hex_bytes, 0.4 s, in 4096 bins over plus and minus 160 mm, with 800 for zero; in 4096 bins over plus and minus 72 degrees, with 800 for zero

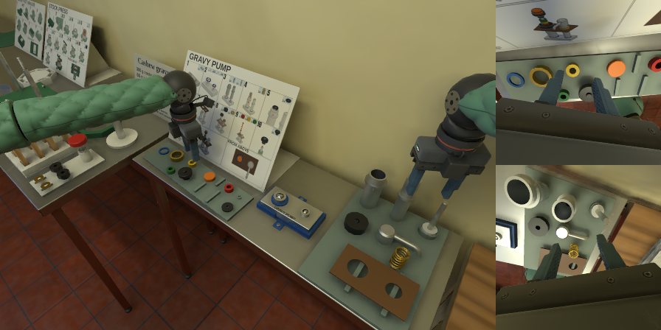R 359 470 421, 0 100 0, 99 0 -17, 58. L -184 570 683, 0 100 0, 51 0 -86, 47. Base. Camera 637, -2 68 74, 100 3 0

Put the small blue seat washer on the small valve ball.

8008008008008008007885F53A087E7FA7FE874932800800800
